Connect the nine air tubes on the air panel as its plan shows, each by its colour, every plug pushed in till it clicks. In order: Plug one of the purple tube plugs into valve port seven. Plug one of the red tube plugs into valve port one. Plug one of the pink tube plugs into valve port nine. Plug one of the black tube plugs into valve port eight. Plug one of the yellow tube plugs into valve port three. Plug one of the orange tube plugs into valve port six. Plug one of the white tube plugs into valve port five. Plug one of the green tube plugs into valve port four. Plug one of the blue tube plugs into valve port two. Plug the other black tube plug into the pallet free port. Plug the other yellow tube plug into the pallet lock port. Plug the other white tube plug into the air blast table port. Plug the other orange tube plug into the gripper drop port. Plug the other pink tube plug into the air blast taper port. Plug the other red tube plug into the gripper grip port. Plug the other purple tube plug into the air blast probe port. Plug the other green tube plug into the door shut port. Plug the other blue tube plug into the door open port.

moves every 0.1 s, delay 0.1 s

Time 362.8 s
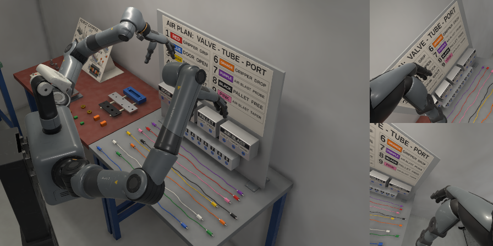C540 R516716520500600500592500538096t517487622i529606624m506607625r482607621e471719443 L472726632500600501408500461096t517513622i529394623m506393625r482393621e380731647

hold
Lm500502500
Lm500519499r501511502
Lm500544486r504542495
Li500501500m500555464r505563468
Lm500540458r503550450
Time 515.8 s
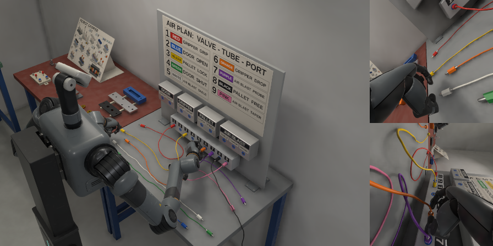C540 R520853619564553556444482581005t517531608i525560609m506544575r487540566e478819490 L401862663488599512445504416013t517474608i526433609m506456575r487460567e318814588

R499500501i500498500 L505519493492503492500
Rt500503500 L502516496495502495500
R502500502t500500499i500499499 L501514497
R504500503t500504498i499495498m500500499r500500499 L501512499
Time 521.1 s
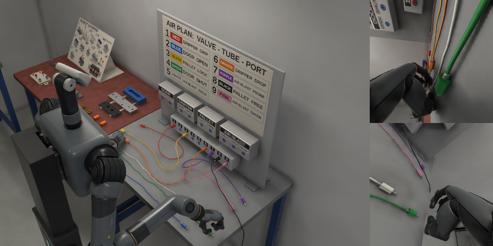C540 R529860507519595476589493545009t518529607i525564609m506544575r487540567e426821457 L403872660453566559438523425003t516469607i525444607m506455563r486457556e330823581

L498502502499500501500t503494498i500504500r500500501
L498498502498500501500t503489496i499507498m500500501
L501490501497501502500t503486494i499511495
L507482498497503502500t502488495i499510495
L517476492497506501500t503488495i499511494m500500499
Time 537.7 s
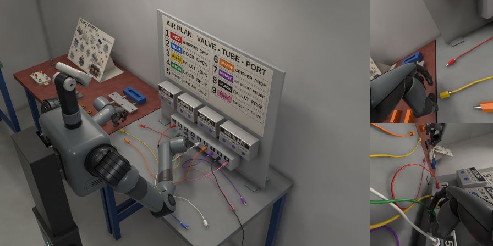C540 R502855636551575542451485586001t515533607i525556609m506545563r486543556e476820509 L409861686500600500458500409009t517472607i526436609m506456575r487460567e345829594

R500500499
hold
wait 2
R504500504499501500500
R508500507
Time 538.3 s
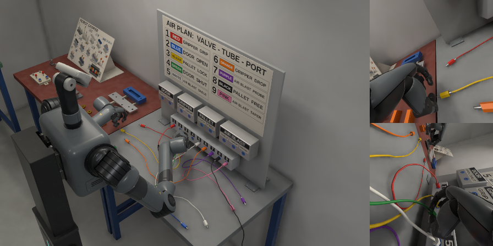C540 R502855636551575542451485586001t515533607i525556609m506545563r486543556e477819510 L409861686500600500458500409009t517472607i526436609m506456575r487460567e345829594

R509500509499502500500
R509500509
R507499507501501499500
R504499504
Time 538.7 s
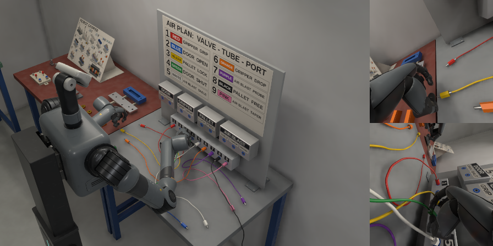C540 R506856639551576540453486587001t515533607i525556609m506545563r486543556e477818514 L409861686500600500458500409009t517472607i526436609m506456575r487460567e345829594

R504497503503499497500
R504496503505498494500
R504497502508497490500
R504497502511497487500
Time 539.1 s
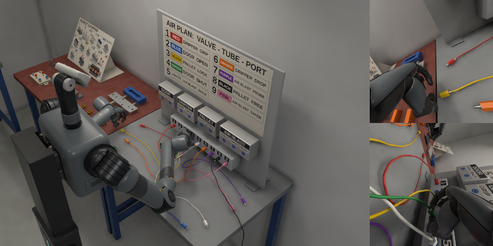C540 R506855640554572543451485586001t515533607i525556609m506545563r486543556e476819513 L409861686500600500458500409009t517472607i526436609m506456575r487460567e345829594

R502498502509498490500
R502497502506498493500
hold
hold
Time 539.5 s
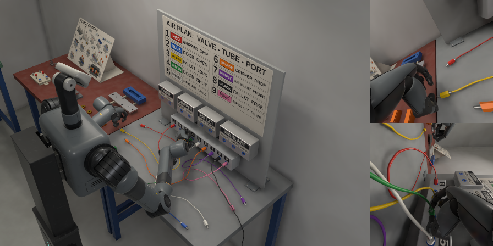C540 R507854641562558553446483582001t516533608i525556610m506545563r486543556e472822511 L409861686500600500458500409009t517472607i526436609m506456575r487460567e345829594

R502499501
hold
hold
hold
R502498501502500498500t504519490i498482488
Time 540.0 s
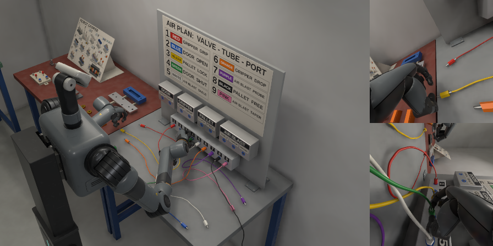C540 R507854641562557553446483582001t516533608i525556610m506545563r486543556e471822511 L409861686500600500458500409009t517472607i526436609m506456575r487460567e345829594

R502498501503499497500t504520489i498481486
R503498502503499497500t505521489
R505498503502499498500
R506498504
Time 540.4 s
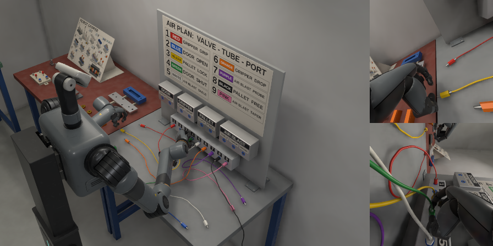C540 R507854641563554555445482581001t515533608i525556610m506545563r486543556e470823511 L409861686500600500458500409009t517472607i526436609m506456575r487460567e345829594

R508498505
R508498505
R508498505501500499500
R507499505
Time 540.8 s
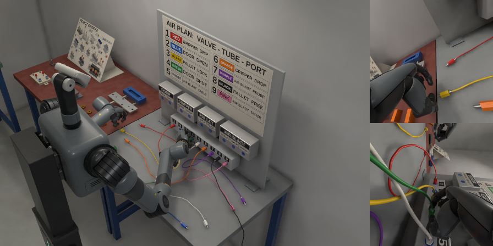C540 R508854641563554556444482581001t516533608i525556609m506545563r486543556e471823511 L409861686500600500458500409009t517472607i526436609m506456575r487460567e345829594

hold
hold
hold
hold
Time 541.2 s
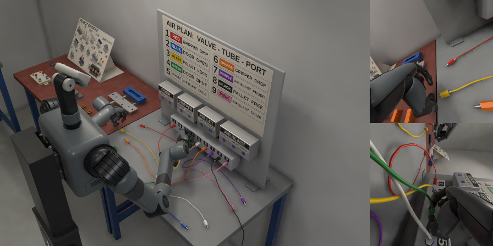C540 R508854641563553556444482581001t516533607i525556609m506545563r486543556e470823511 L409861686500600500458500409009t517472607i526436609m506456575r487460567e345829594

hold
hold
R505499503t504518491i499484489
R504500502t501508497i499493496
R503500502t500499500i500499500
